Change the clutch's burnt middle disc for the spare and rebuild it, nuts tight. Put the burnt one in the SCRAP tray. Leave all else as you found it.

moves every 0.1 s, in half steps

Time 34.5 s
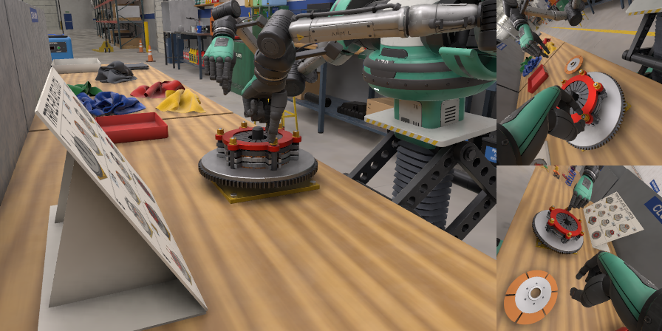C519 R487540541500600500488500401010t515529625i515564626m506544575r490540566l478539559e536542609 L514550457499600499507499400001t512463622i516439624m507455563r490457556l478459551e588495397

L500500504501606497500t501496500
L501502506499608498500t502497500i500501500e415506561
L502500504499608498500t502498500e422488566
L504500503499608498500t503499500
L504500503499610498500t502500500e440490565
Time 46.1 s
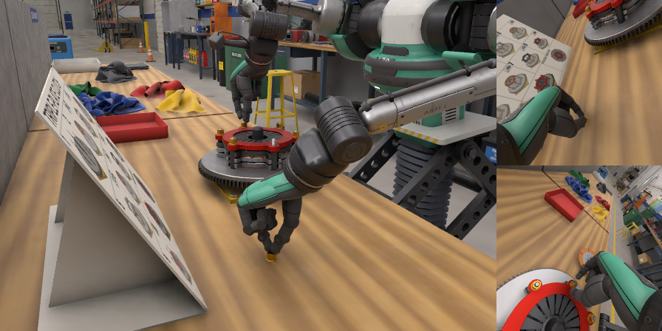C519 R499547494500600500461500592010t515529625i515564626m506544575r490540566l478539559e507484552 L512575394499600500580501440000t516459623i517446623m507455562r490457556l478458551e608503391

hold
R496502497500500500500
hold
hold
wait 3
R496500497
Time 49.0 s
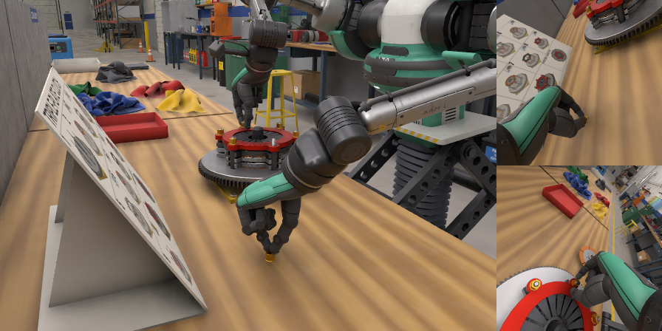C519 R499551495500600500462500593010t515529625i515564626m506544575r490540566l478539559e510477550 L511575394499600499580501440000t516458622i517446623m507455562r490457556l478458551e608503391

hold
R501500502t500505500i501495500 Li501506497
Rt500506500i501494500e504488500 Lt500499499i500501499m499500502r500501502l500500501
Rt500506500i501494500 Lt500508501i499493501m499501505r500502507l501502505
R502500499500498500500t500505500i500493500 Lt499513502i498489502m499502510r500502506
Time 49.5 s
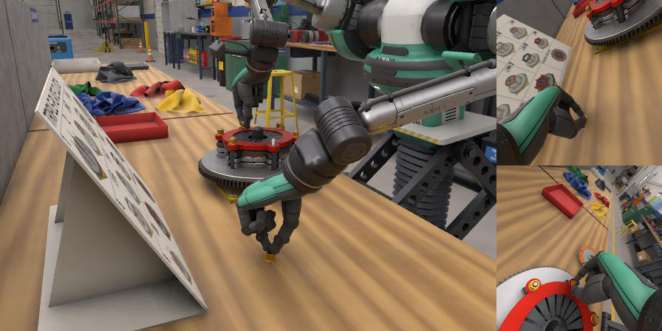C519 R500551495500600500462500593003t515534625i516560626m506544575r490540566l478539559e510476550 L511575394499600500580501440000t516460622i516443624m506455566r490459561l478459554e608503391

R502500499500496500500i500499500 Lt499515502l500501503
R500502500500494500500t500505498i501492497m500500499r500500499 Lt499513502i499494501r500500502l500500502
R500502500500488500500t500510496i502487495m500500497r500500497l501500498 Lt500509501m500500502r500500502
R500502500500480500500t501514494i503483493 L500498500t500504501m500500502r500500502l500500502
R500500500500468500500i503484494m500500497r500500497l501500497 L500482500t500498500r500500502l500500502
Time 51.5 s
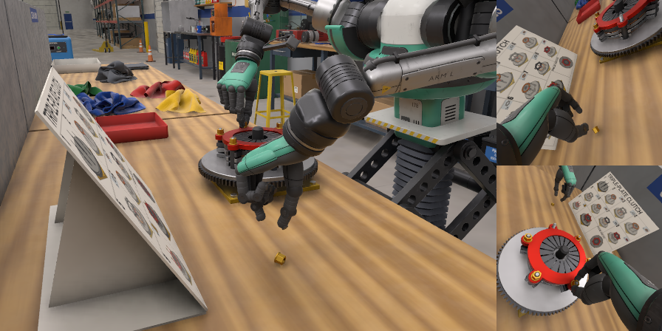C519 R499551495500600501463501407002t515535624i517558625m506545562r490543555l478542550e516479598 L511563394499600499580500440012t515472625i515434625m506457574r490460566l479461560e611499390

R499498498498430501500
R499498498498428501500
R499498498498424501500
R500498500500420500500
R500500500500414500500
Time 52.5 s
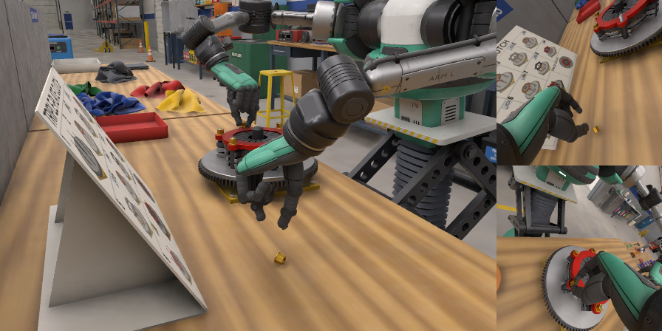C519 R499551494500600499594500466002t517535624i517558626m506545563r490543555l478542550e506494578 L512563394499600499580500440012t515472625i515434625m506457574r490460566l479461560e611500390

R502500499502392499500
R502500499501392502500e498492405
R503500501501392502500
R503500501502392504500e507484421
R503500501504392503500
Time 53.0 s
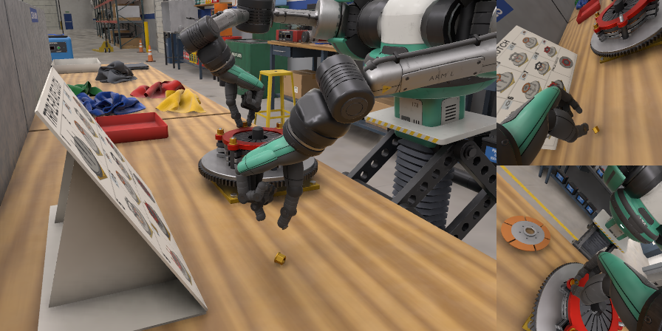C519 R500551494501600498581500558001t517536624i517558626m506545563r490543555l478542550e505492556 L512563394499600499580500440012t515472625i515434625m506457574r490460566l479461560e611499390

R501498502504398503500e511474450
R501500502504434503500
hold
hold
R500500500501498502500
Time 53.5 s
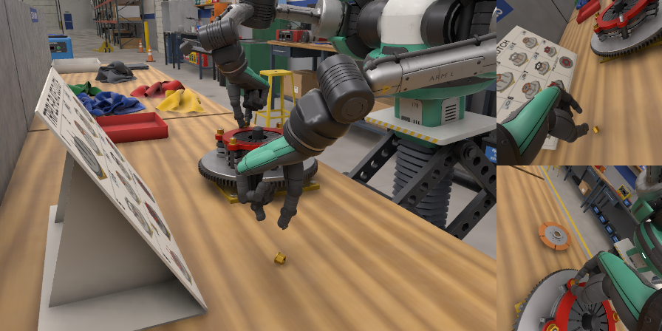C519 R500551495500600500553500585002t516536624i517558626m506545563r490543555l478542550e507489550 L512563394499600499580500440012t515472625i515434625m506457574r490460566l479461560e611499390

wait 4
L500500500
hold
hold
L499500498t500501500i500498501
Lt500509501i499488502
L500500500t500523502i499474502
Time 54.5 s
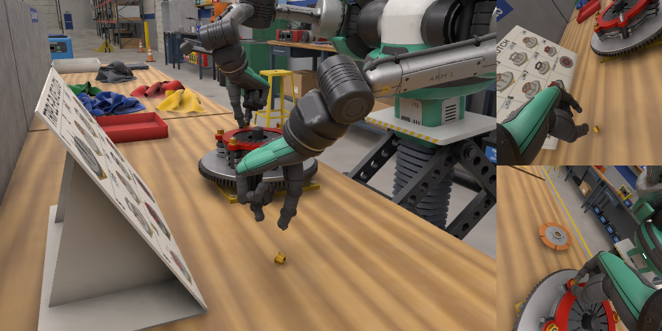C519 R500551495500600500553500585002t516536624i517558626m506545563r490543555l478542550e507489550 L511563393499600499580500440016t515474625i515431626m506457574r490460566l479461560e611499390

Lt500534499i500467498
Lt500531497i501473496
hold
hold
hold
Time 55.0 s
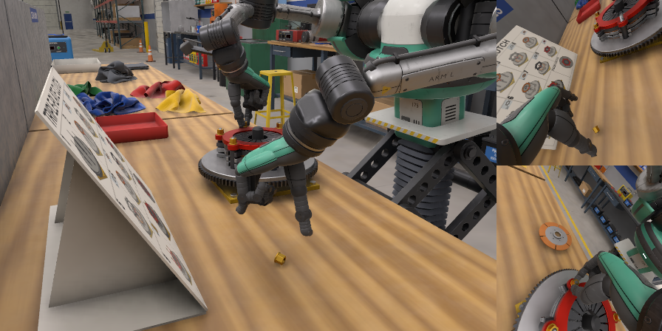C519 R500551495500600500553500585002t516536624i517558626m506545563r490543555l478542550e507489550 L511563394499600499580500440070t515512623i515396624m506457574r490460566l479461560e611499390

hold
L504500498505482497500t500495501i500506501
L506502494510462492500t500490501i500511501
L510502492514446492500t500487501i500512500
L511500491519438494500t500488499i500507499e530490497
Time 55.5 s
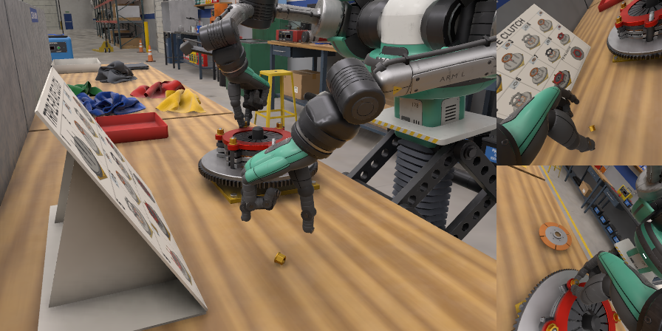C519 R500551495500600500553500585002t516536624i517558626m506545563r490543555l478542550e507489550 L513564393503600508594500466053t515500624i515409626m506457574r490460566l479461560e614499390

Rt499513496 L513502491520432496500t500489493i500507491
L513502491521430497500t500488485i500511483
L514504492523432501500t501490484i501511483
L516504491523432504500t501491489i501510490
L516504491521430505500t501489495i501510497
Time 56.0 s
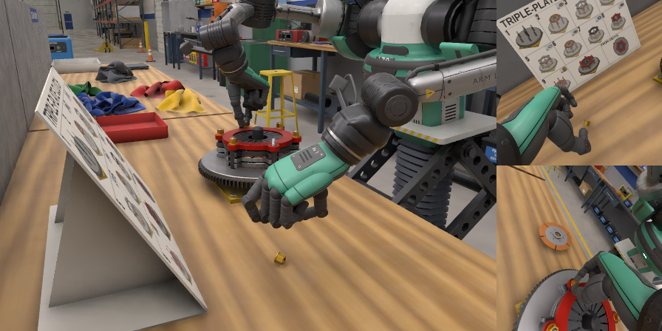C519 R500551495500600500553500585002t516536624i517558626m506545563r490543555l478542550e507489550 L516564390492596526596501529028t516483608i516425608m506457574r490460566l479461560e625498390

L515504494522430506500t500498499i500501499
L516504496519434510500t500495498i500504498m500500498r500500498l500500499
L516504496517436511500t500498499i500503500m501500500r500501500l500500501
L516504496515442510500m500500501r500500501l500500501
L511506496512450509500t501499500i500502501m500500501r500500501l500500501
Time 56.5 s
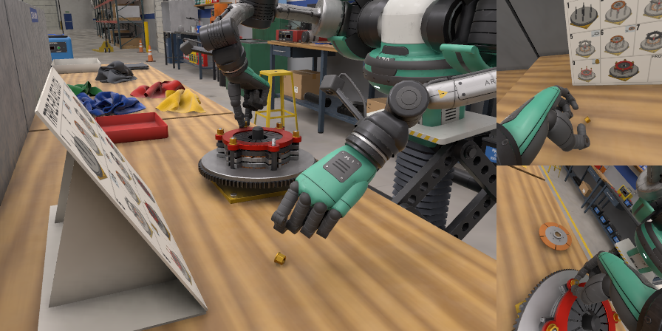C519 R500551495500600500553500585002t516536624i517558626m506545563r490543555l478542550e507489550 L519565389466590528564500577018t516477606i517431607m506457574r490460566l479461560e634501391

L510508497508458510500
L508508498505464509500t501497500i501504499m500500498r500500498l500500498
L506514499505476504500t500499500i500501500m500499500r500500499l500500499
L502520499504486503500t500497499i500503499m500500499
L502516499t500499500i500498500m500500501r500500501
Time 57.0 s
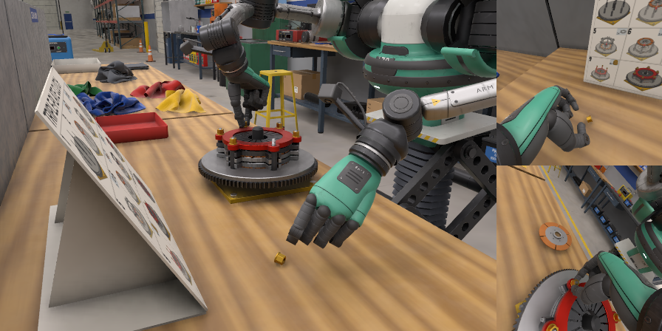C519 R500551495500600500553500585002t516536624i517558626m506545563r490543555l478542550e507489550 L520569388455586522544500590015t517474606i517433607m506456574r490460565l478461559e635502391

hold
Li500498501
hold
L497502499
L484512504500496500500
L472524507500492500500e452492492
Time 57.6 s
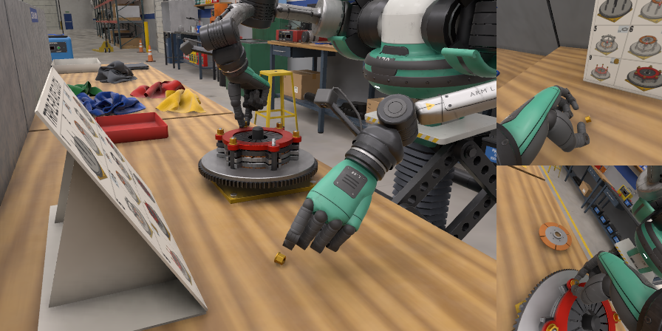C519 R500551495500600500553500585002t516535624i517558626m506545563r490543555l478542550e507489550 L518571389455586522542500591015t517474606i517431608m506457574r490460566l478461559e633502391

R500500500 L470524507500492500500e449494494
L475516505498494501500
L489510506
hold
L500498500
hold
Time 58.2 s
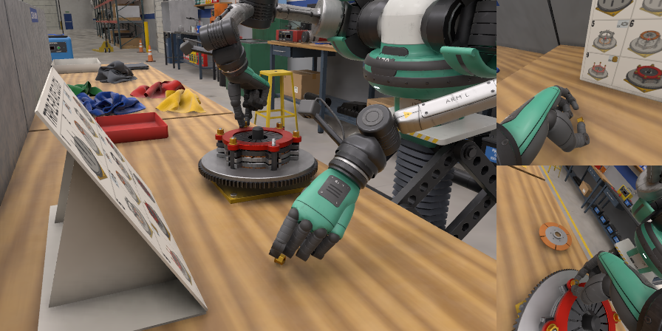C519 R500551495500600500553500585002t515536624i517558626m506545563r490543555l478542550e507489550 L514574390453586519539500592015t517474606i517431608m506457574r490460566l478461559e625501390

hold
hold
Rt501514495
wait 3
L500502500
L502514499
L502528499
L500530500
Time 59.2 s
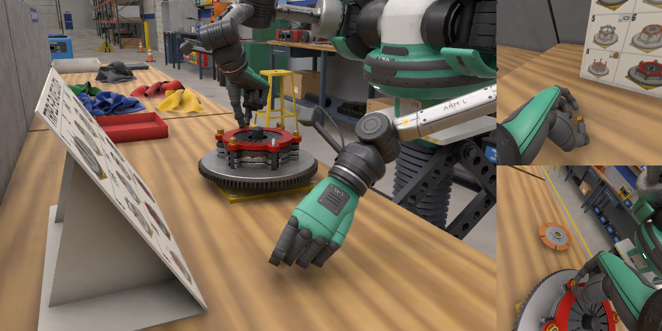C519 R500551495500600500553500585001t516536624i517558626m506545563r490543555l478542550e507489550 L514578390454586519539500592015t517474606i517431608m506457574r490460566l478461559e624502390

L501522502
hold
L500502500
L500500500
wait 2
L500502500
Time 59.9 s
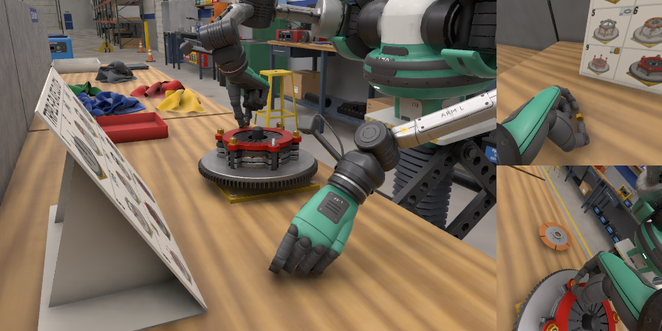C519 R500551495500600500553500585001t516536624i517558626m506545563r490543555l478542550e507489550 L514580390453586519539500592015t517474606i517431608m506457574r490460566l478461559e623503390

L500504500
L500506500
L500506500
L500506500
L502506499
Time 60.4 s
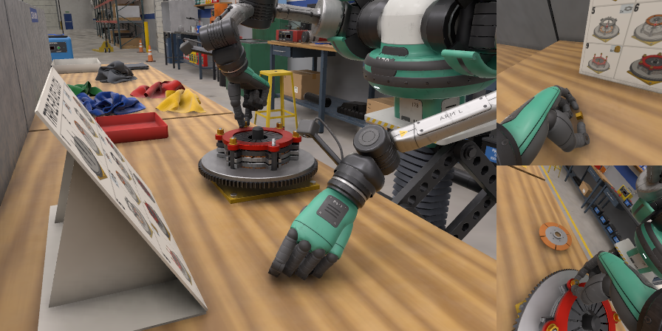C519 R500551495500600500553500585002t516536624i517558626m506545563r490543555l478542550e507489550 L514581390453586519539501592015t517474606i517432608m506457574r490460566l478461559e622503390

L500500500
hold
Li499500500
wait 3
L503500501t500499500i500501500
Lt500495500i500505500
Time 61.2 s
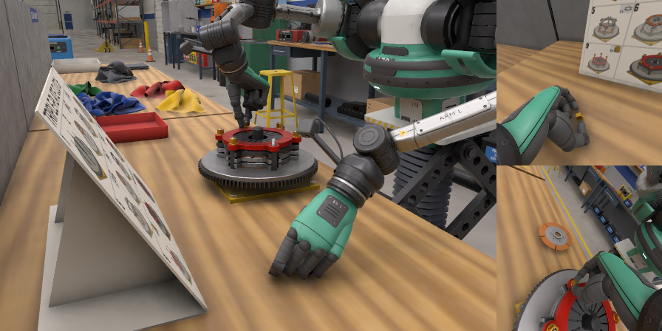C519 R500551495500600500553500585002t516536624i517558626m506545563r490543555l478542550e507489550 L514581390453586519539501592015t517474606i517432607m506457574r490460566l478461559e622503390

hold
L500498500i500505500
Li500505500
Lt500499500i500505500
Lt500498500i500505500
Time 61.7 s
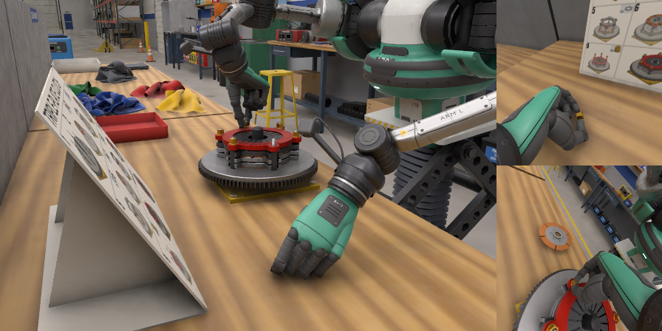C519 R500551495500600500553500585002t516536624i517558626m506545563r490543555l478542550e507489550 L514581390453586519539500592006t517469606i518439608m506457574r490460566l478461559e622503390

Lt500497500i500505500
Lt500496500i500505500
Lt500500499i500501499
Lt501497498i501503498m500500498r500499498l501500499
Lt501496497i501504497m500500497r500500497l501500497
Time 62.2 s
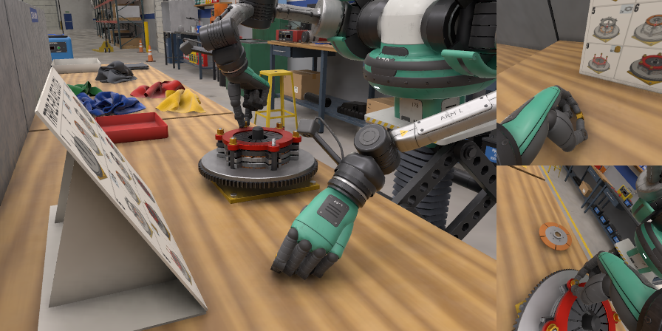C519 R500551495500600500553500585002t516536624i517558626m506545563r490543555l478542550e507489550 L514581390453586519539500592004t517468606i518442608m506457574r490460566l479461559e622503390

Lm500500497
Lt500495498i501505498m500500497r500500497
Lm500500497r500500497l501500498
Lm500500497l501499498
Lm500500497r500500497l500499498
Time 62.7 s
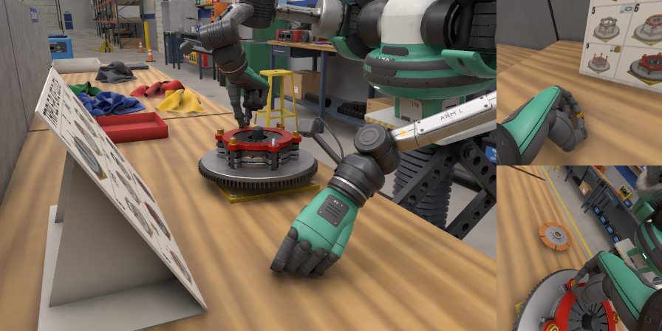C519 R500551495500600500553500585002t516536624i517558626m506545563r490543555l478542550e507489550 L514581390453586519539500592002t518467606i519443607m506456569r490460561l480461555e622503390

L500494500m500500497l500500498
L500488500
L500484500m500500497r500499497l500499498
L500484500
L500484500
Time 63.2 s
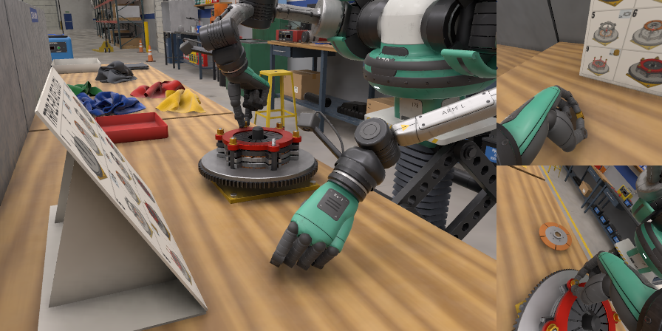C519 R500551495500600500553500585002t516536624i517558626m506545563r490543555l478542550e507489550 L514578390453586519539500592002t518466606i519443607m506456564r491459557l479459552e623503390

L500484500m500499498r499499499l500499499
Rt502514496 L500488500
hold
Lr500498499
hold
hold
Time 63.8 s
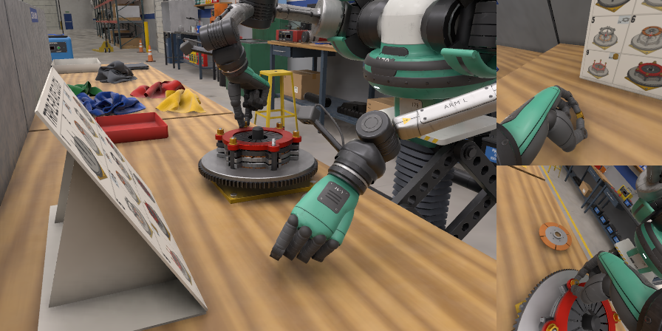C519 R500551495500600500553500585002t516536624i517558626m506545563r490543555l478542550e507489550 L514576390453586519539500592003t518466606i519443607m506455563r490457556l478458551e624502390

L500476500501502497500
L498450501499506494500
L496450500492520486500
L493470499486534478500
L490488499481540474500
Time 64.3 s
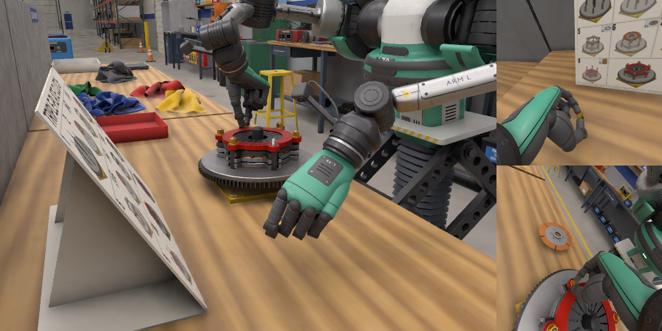C519 R500551495500600500553500585002t516536625i517558626m506545563r490543555l478542550e507489550 L514568390468593520554501584002t518466606i519443607m506455563r490457556l478458551e625500390

L491496500480542472500
L492498502477544474500e466480500
L492498502475544475500
L492496502471544477500t501495497
L494500506471544480500
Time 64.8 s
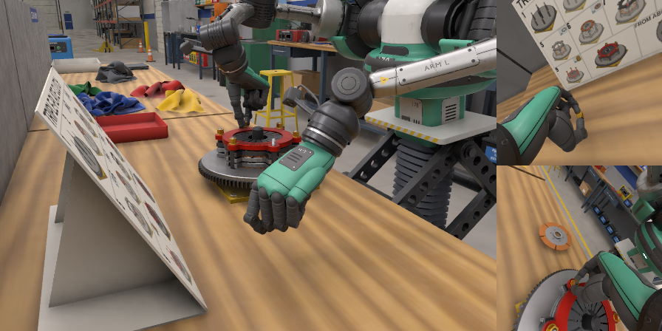C519 R500551495500600500553500585002t516536625i517558626m506545563r490543555l478542550e507489550 L513568390497600505583500556002t518466606i519443607m506455563r490457556l478458551e617495390

L494498506470542482500
L496500505467542486500
L497500506466544489500
L498500508467544491500
L497500506467542493500
